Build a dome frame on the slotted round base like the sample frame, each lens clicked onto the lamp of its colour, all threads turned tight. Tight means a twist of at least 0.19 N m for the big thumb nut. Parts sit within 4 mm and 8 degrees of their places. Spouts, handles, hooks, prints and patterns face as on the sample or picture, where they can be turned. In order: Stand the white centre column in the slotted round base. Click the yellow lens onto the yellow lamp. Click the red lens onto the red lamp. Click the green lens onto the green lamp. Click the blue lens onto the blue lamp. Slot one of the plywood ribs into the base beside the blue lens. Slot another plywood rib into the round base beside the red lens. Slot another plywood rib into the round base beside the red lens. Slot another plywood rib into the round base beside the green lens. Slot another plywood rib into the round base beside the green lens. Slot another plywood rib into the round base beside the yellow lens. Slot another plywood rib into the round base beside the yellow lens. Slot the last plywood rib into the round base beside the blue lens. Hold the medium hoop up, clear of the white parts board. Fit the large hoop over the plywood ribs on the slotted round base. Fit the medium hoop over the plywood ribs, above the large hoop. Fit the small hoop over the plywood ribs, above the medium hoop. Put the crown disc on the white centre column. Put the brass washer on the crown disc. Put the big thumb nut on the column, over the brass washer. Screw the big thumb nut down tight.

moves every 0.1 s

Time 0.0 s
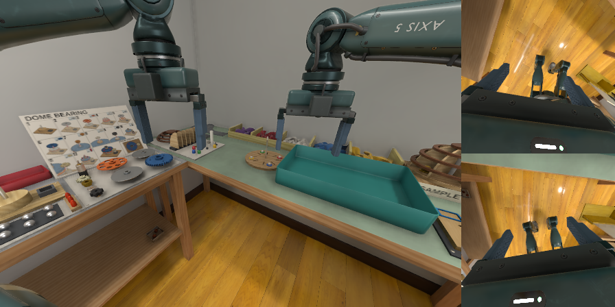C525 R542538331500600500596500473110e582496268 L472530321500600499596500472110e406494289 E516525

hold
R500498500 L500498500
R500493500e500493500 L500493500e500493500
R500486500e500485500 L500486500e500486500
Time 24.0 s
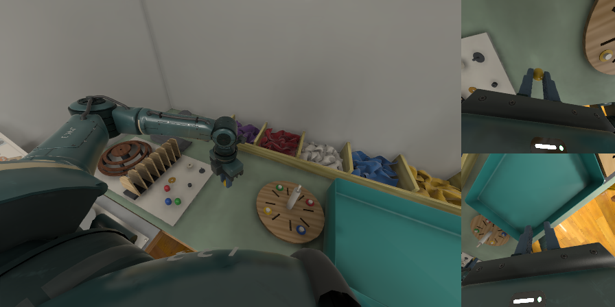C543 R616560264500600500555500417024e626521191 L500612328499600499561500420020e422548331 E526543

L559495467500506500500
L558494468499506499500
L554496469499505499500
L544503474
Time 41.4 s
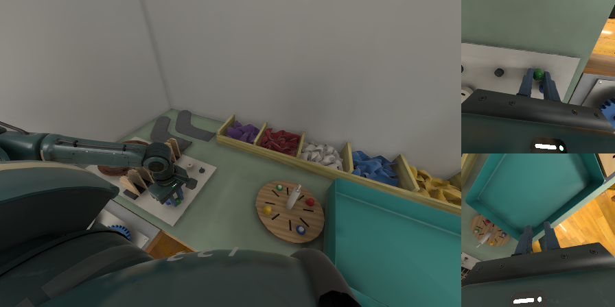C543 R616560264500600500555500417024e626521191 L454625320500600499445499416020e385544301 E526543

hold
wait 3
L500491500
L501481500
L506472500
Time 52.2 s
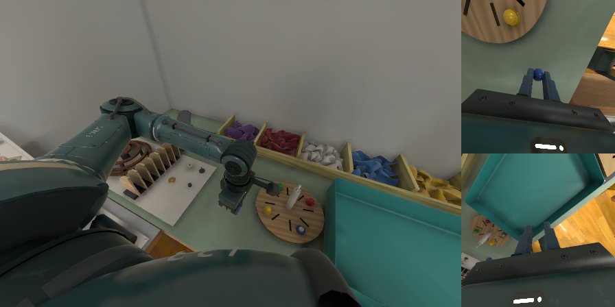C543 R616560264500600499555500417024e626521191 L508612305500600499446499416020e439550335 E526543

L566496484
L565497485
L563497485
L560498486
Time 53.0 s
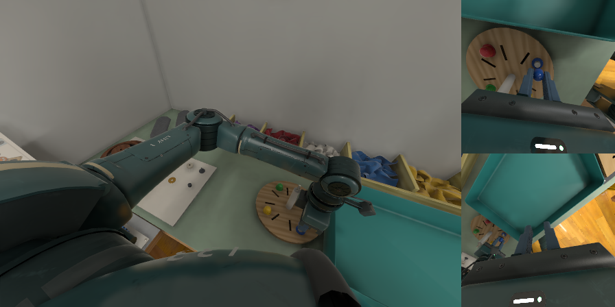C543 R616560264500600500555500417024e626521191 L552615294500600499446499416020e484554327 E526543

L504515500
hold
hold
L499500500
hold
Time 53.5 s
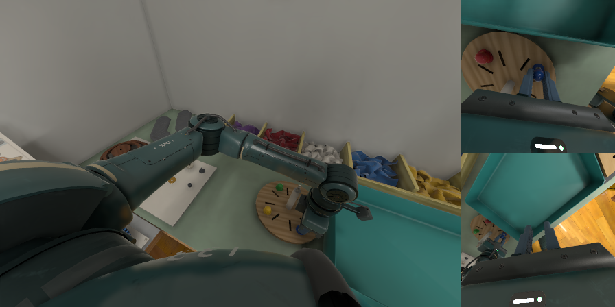C543 R616560264500600500555500417024e626521191 L553619294500600499445500416020e485556326 E526543

L499502500
L499503500
L500505500
L500506500
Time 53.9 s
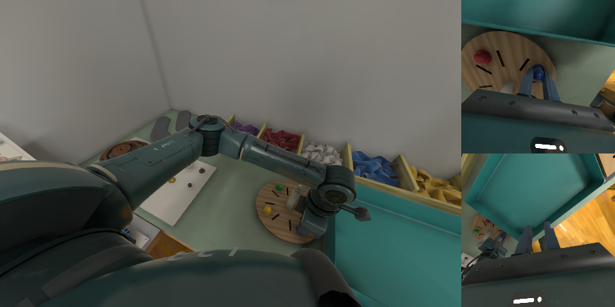C543 R616560264500600500555500417024e626521191 L553621294500600499445499416020e485557326 E526543

L500507500
L500508500
L500508500
L500506500
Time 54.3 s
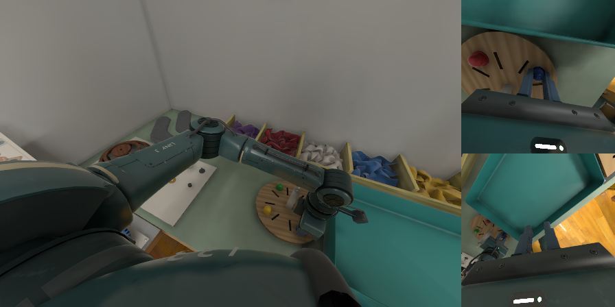C543 R616560264500600500555500417024e626521191 L553623294500600499445500416020e485558326 E526543

L500507500
L500509500
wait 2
L500506500
L500503500
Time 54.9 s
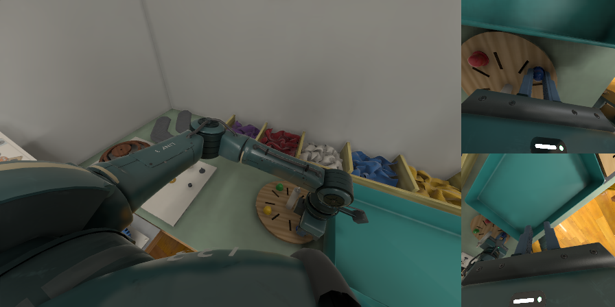C543 R616560264500600500555500417024e626521191 L553623294500600499445500416020e485559326 E526543

L500501500
L500499500
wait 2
L500499500500500500512
hold
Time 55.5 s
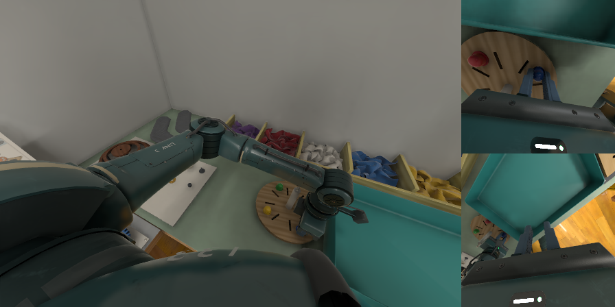C543 R616560264500600500555500417024e626521191 L553623294500600499445499416021e485558326 E526543

hold
hold
L500495500
L500488500
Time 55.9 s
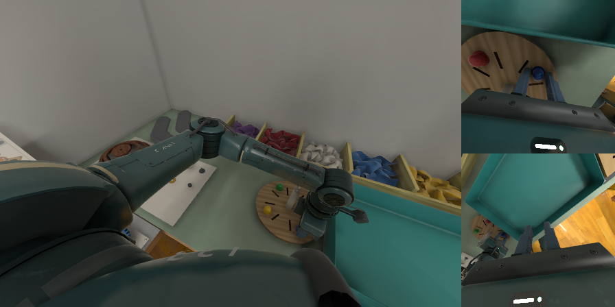C543 R616560264500600500555500417024e626521191 L553622294500600499445499416032e485558326 E526543

L498478502
L495470503
L487470506
L476478511e476485513
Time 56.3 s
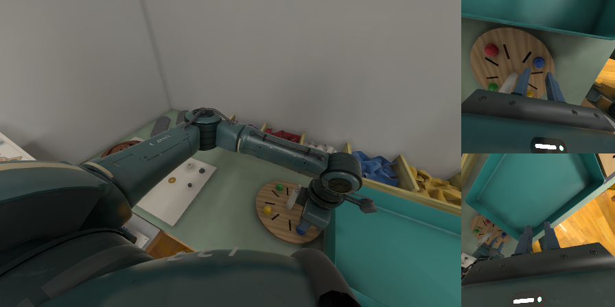C543 R616560264500600500555500417024e626521191 L550611295500600499445500416032e482553329 E526543

L463485518500499500500
L452488523
L446490527500499500488
L443490528
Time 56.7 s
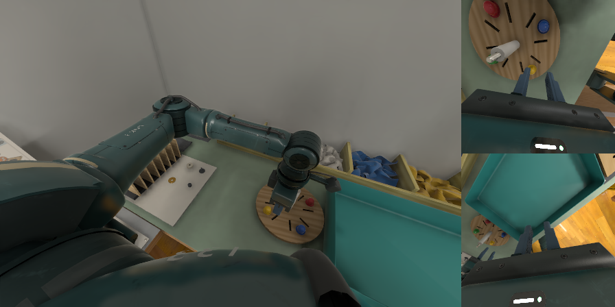C543 R616560264500600500555500417024e626521191 L532605305501600499447500416030e462549335 E526543

L442490527500498501500
L442490527e435491497
L443490528500498501500e434490491
L443490528e435490485
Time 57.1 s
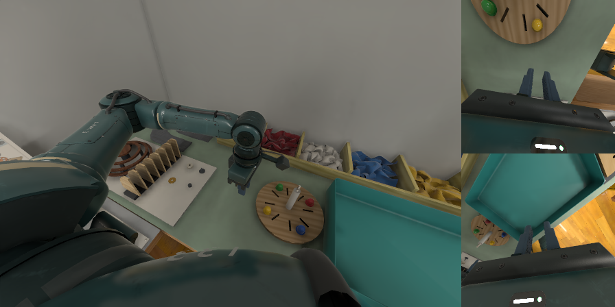C543 R616561264500600500555500417024e626522191 L507601317501600500449500414020e433546334 E526543

L442491527500498501500e437492479
L442490527500498500500e441492473
L442489527500498500500
L442490527500498501500
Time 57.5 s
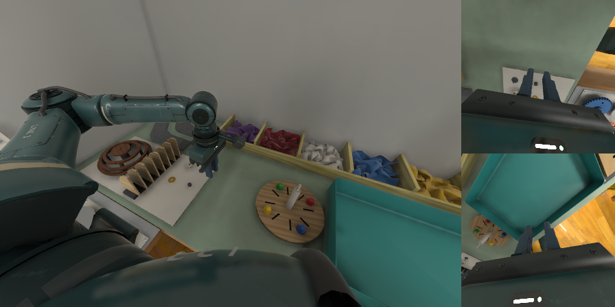C543 R616560264500600500555500417024e626521191 L483595329501600499451500413020e407541323 E526543

L443490528500498501500
L443490528
L442490527500499501500
L442490527500498501500
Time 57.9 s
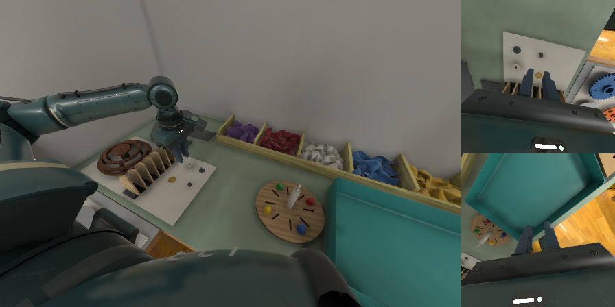C543 R616560264500600500555500417024e626521191 L458591341501600499453500412020e390540308 E526543

L444490526
L447490525
L453496522
L462505518
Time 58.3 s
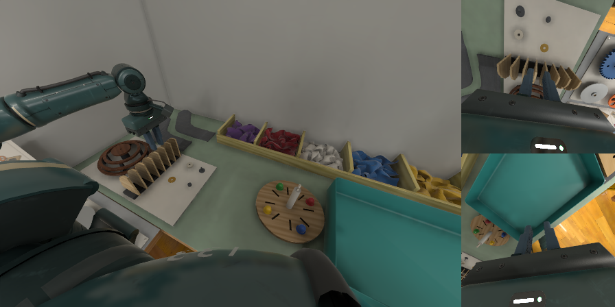C543 R616560264500600500555500417024e626521191 L436588352501600499454500411020e383540298 E526543

L474514513
L485520508
L493518504
hold
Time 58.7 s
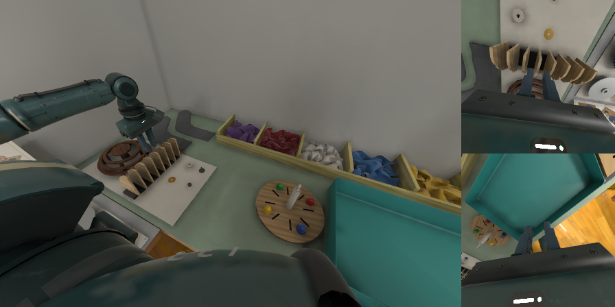C543 R616560264500600500555500417024e626521191 L428595356501600499454500411020e382540296 E526543

L500502500
hold
hold
L500507501
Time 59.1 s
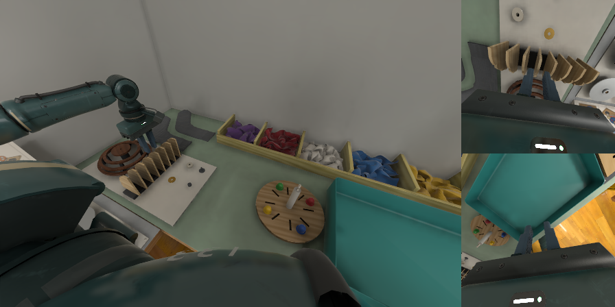C543 R616560264500600500555500417024e626521191 L428595356500600500454500411020e382540296 E526543

L500514501
L500518501
L500517500
L500513500
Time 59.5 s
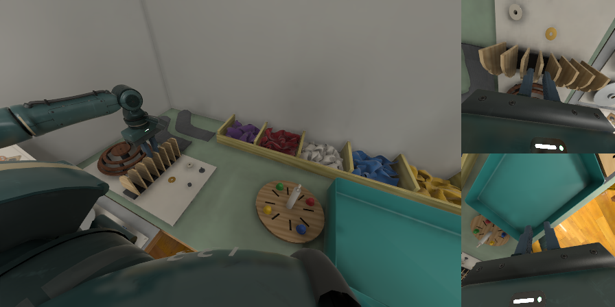C543 R616560264500600500555500417024e626521191 L428603356500600499454500411020e382540297 E526543

L500508500
L501504500
hold
L500500500
L500499500500500500480
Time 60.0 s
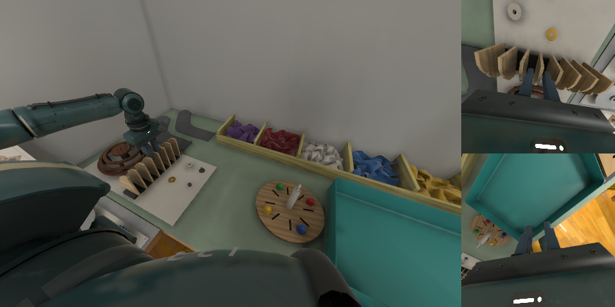C543 R616560264500600500555500417024e626521191 L428604357500600500454500411020e382540297 E526543

hold
L500500500
hold
hold
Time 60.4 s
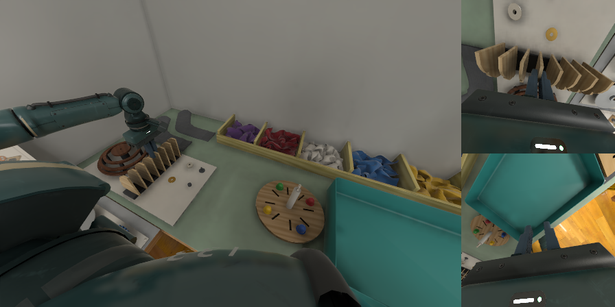C543 R616560264500600500555500417024e626521191 L428604357500600500454500411004e382540297 E526543

hold
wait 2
L500492500
L501483499
L505474497500498500500
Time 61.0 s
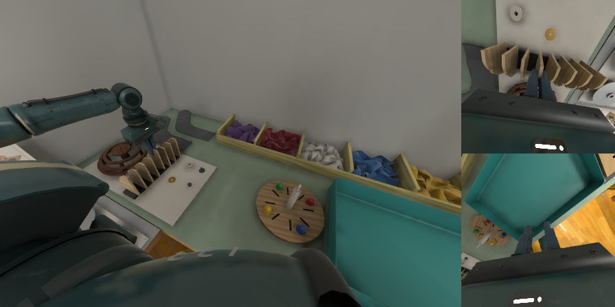C543 R616560264500600500555500417024e626521191 L428599356500600499454500411004e382540297 E526543

L511470495500495500500
L523475491500491500500
L535484487500486500500
L547489482500479500500e512498519
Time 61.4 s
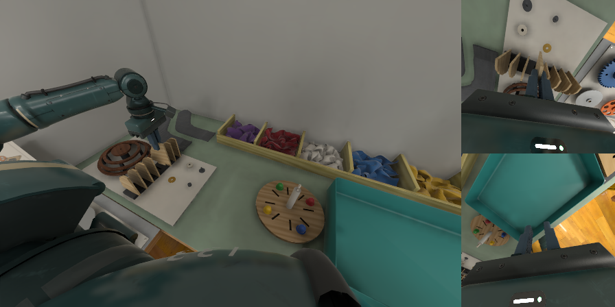C543 R616560264500600500555500417024e626521191 L440590352500600500470500405004e384540299 E526543

L555489479500473499500e517497526
Re500499499 L558489477499468499500e522496530
L559489477499465499500e527497533
L559488477500463500500e533496535
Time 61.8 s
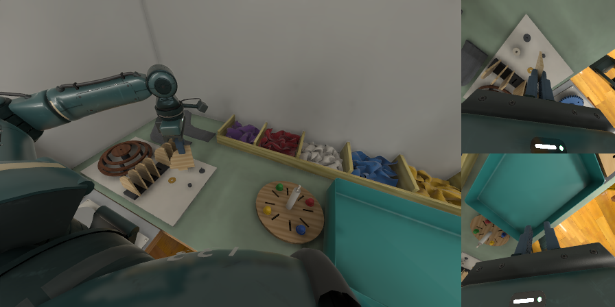C543 R616561264500600499555500417024e626521191 L464586341500600500517500401004e393539311 E526543

L559489476500462500500e539495536
L559489477500460499500e545494535
L560489477499459499500e549493533
L560489477499458499500e553488529
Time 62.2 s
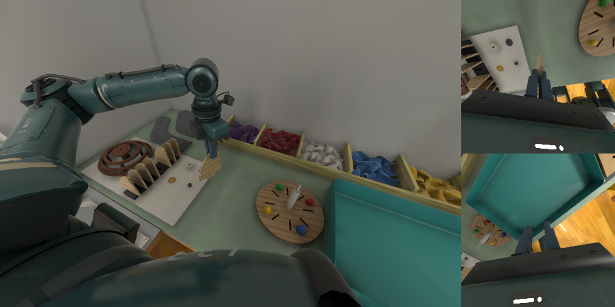C543 R616560264500600500555500417024e626521191 L490581331500600499568500427004e412536327 E526543

L559489477500458499500e555487524
L559488476500458499500
L560488476500459499500
L559489477500461499500
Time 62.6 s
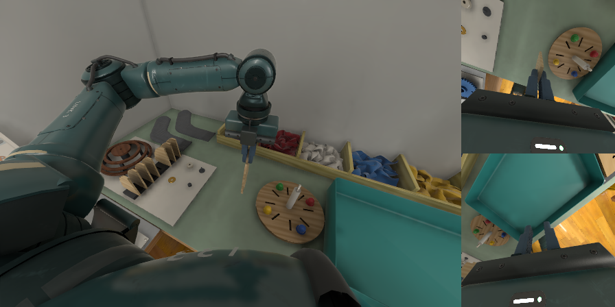C543 R616560264500600500555500417024e626521191 L515575321499600499598501479004e438530335 E526543

L559489477500462499500
L559488476499464499500
L559489476499467499500e559485491
L555490479500471499500e555484486
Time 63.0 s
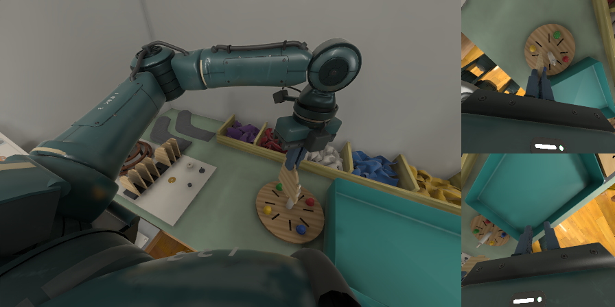C543 R616560264500600500555500417024e626521191 L540571310499600499596501529004e465525334 E526543

L548493481500476499500
L539502485500482499500
L530514489500487499500
L519529494500492500500
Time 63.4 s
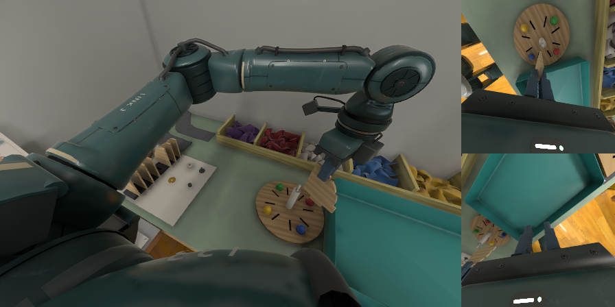C543 R616560264500600500555500417024e626521191 L555574304500600499586501551004e482523328 E526543

L510540497500496500500
L503550499
L500553500e501524503
L500545500
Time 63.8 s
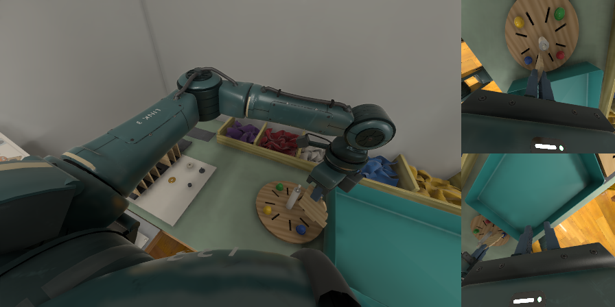C543 R616560264500600500555500417024e626521191 L556595303500600499585501553004e485533328 E526543

L500530500
L500515500
hold
L500500501
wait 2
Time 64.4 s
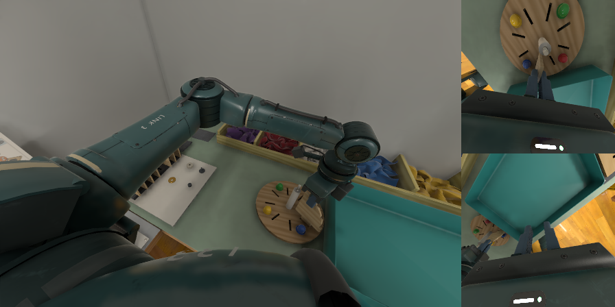C543 R616560264500600500555500417024e626521191 L556601303500600499585501553004e485537328 E526543

hold
L499502500
L499504501
L499505501
L500506500500499500500
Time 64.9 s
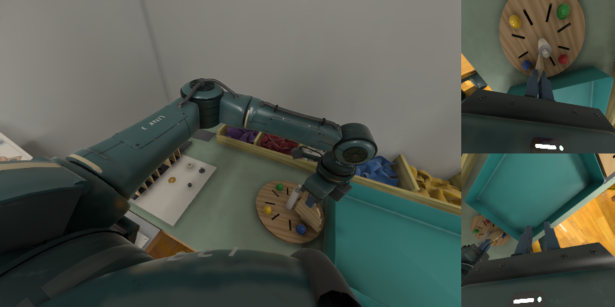C543 R616560264500600500555500417024e626521191 L556602303500600499585501553004e485538328 E526543

L500507500
L500508500
L500507500
L500506500
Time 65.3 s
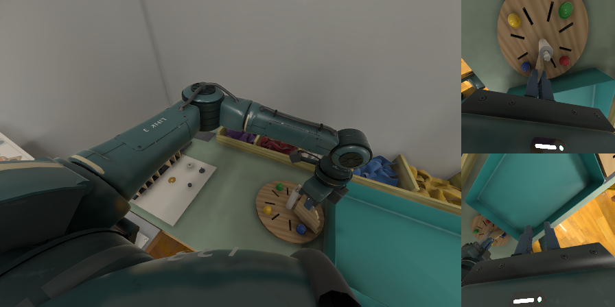C543 R616560264500600500555500417024e626521191 L556605303500600499584501554004e485539328 E526543

hold
hold
L500501500500500500511
hold
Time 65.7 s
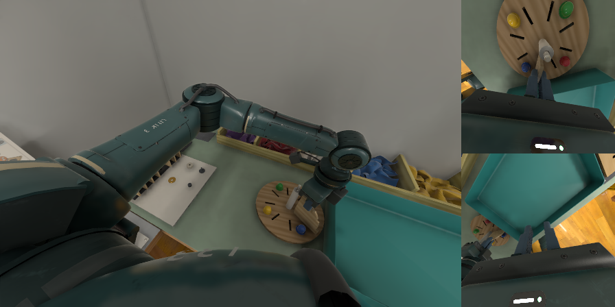C543 R616560264500600500555500417024e626521191 L556606303500600499584501554004e485540328 E526543

hold
hold
L500498500
L500491500
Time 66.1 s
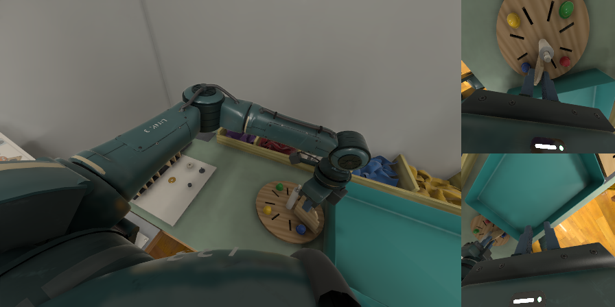C543 R616560264500600500555500417024e626521191 L556606303500600499584501554015e485540328 E526543

L500482500
L498472501
L495465502e493479502
L486468505500499500500
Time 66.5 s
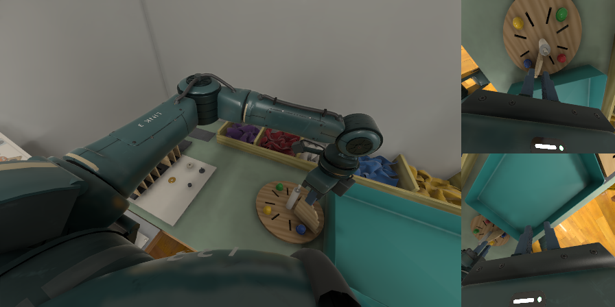C543 R616560264500600500555500417024e626521191 L555595304500600499584500554015e484534329 E526543

L475477508
L461489513500498500500
L450496518500498500505
L442499520500497500500
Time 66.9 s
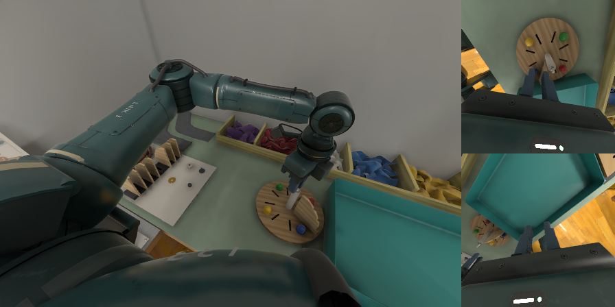C543 R616560264500600500555500417024e626521191 L540589309500600499583500556017e468531334 E526543

L439500520500495501500e435498508
L438500520500492501500e434499502
L438500521500489501500e433500496
L438500521500487501500e432502490
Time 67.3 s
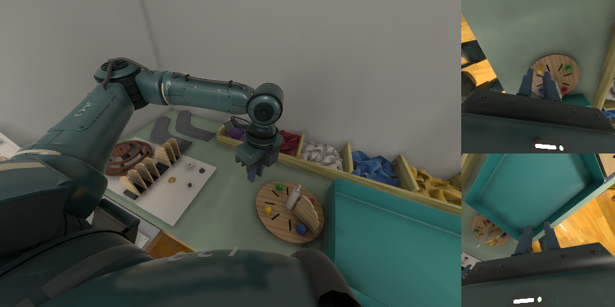C543 R616560264500600500555500417024e626521191 L514588318501600500576500565020e440531335 E526543

L438500521500486501500e433505484
L437500521500487500500e434505476
L438500521500489500500
L438499520499490501500
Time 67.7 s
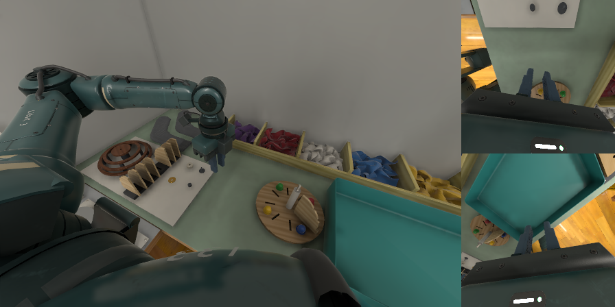C543 R616560264500600500555500417024e626521191 L487588328501600500563500578020e411533326 E526543

L438499520500491501500
L438500521500492501500
L438500521500492501500
L438499521500492501500
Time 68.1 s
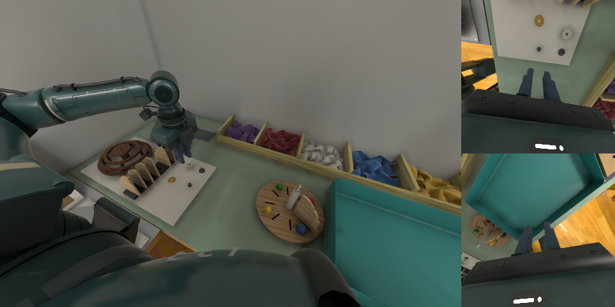C543 R616560264500600500555500417024e626521191 L461588337501600499553500585020e391537309 E526543

L438499520500493501500
L439499520500495501500
L443501519
L453506516500499500500
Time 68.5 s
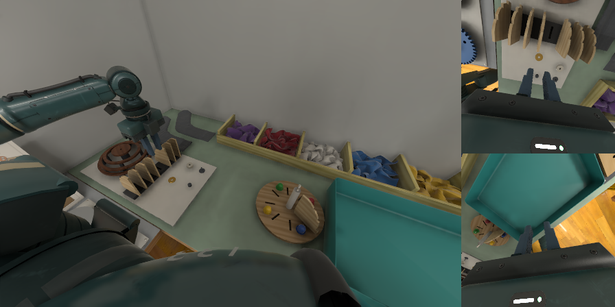C543 R616560264500600500555500417024e626521191 L436587346501600499546500589020e381540294 E526543

L464511512
L477517508
L488520504
L495514502
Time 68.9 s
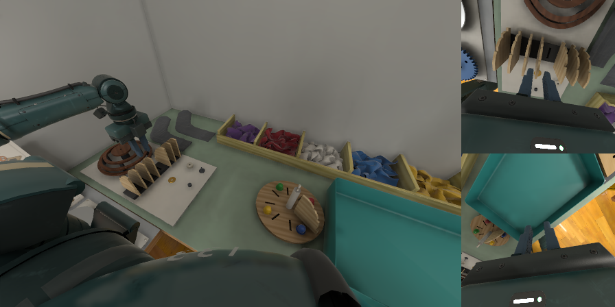C543 R616560264500600500555500417024e626521191 L425594349501600499546500589020e379541289 E526543

hold
hold
hold
hold
L501507500
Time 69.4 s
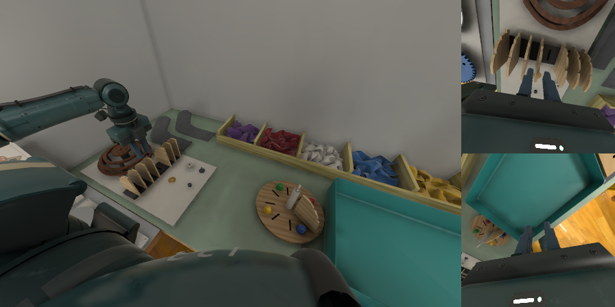C543 R616560264500600500555500417024e626521191 L424595350501600499546500589020e379541289 E526543

L501514500
L501518500
L500517500
L500513500
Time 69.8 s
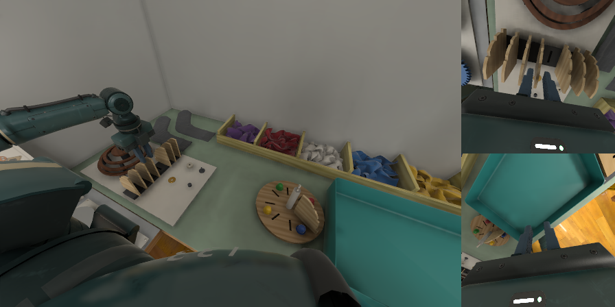C543 R616560264500600500555500417024e626521191 L424602349501600499546500589020e379541290 E526543

L500508500
L500504500
hold
hold
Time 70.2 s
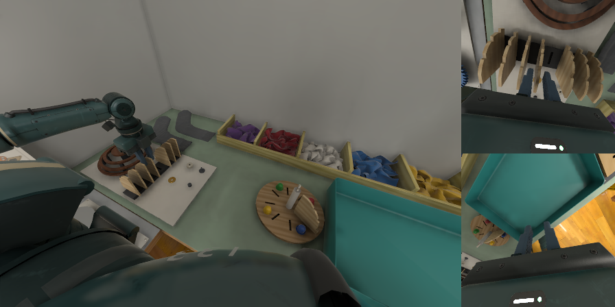C543 R616560264500600500555500417024e626521191 L424604349501600499546500589020e379541290 E526543

L500500500500500500480
hold
hold
hold
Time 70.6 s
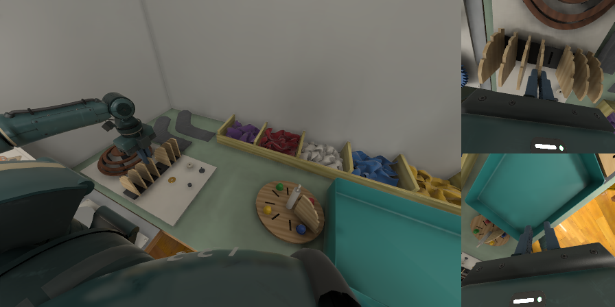C543 R616560264500600500555500417024e626521191 L424604349501600499546500589005e379541290 E526543

hold
hold
L500491500
L501482499
L506473498500503500500
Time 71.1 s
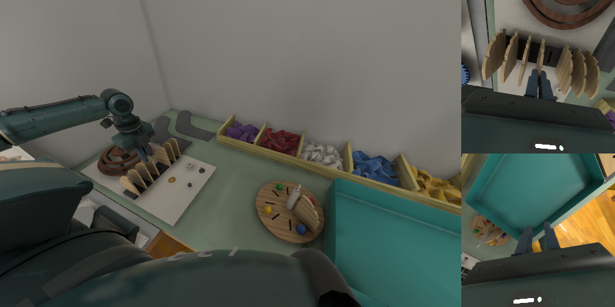C543 R616560264500600500555500417024e626521191 L425601349501600499546500589004e379541289 E526543

L514470496500506500500
L527475493500511501500
L540483489500517501500
L552487487500525500500
